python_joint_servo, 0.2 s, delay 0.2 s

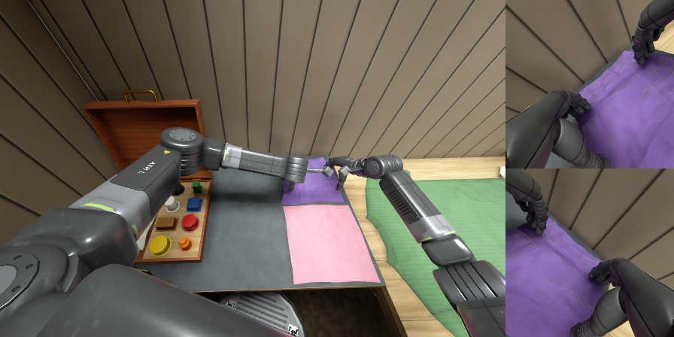R joints 48 27 -46 73 53 -55 -1, 603 -141 854, 2 10 -100, 87 49 6, 85, tips 15 -3 125, 21 96 126, 4 97 125, -13 97 122, -27 98 106. L joints 75 15 -100 85 33 -74 98, 544 18 854, 7 -3 -100, -98 -21 -6, 85, tips 15 4 125, 21 -96 126, 4 -97 126, -13 -97 121, -28 -96 106. Torso joints 339. Base. Head 18 48. Camera 75 24 1428, 62 21 -75, 31 -95 -1
right.servo_j([0.835, 0.467, -0.804, 1.274, 0.920, -0.958, -0.009])
right.gripper.move(0.085)
right.move_thumb(0.015, -0.003, 0.125)
right.move_index(0.021, 0.096, 0.126)
right.move_middle(0.004, 0.097, 0.125)
right.move_ring(-0.013, 0.097, 0.122)
right.move_little(-0.027, 0.098, 0.106)
left.servo_j([1.302, 0.265, -1.743, 1.487, 0.575, -1.291, 1.713])
left.gripper.move(0.085)
left.move_thumb(0.015, 0.004, 0.125)
left.move_index(0.021, -0.096, 0.126)
left.move_middle(0.004, -0.097, 0.126)
left.move_ring(-0.013, -0.097, 0.121)
left.move_little(-0.028, -0.096, 0.106)
torso.move(0.339)
base.move(0.000, 0.000, 0.000)
head.move(0.316, 0.839)

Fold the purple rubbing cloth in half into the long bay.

right.servo_j([0.910, 0.376, -0.833, 1.091, 0.933, -0.962, -0.091])
right.move_thumb(0.015, -0.002, 0.125)
right.move_index(0.021, 0.097, 0.126)
left.servo_j([1.306, 0.253, -1.748, 1.367, 0.648, -1.169, 1.620])
left.move_index(0.021, -0.097, 0.126)
left.move_little(-0.028, -0.098, 0.106)
torso.move(0.340)
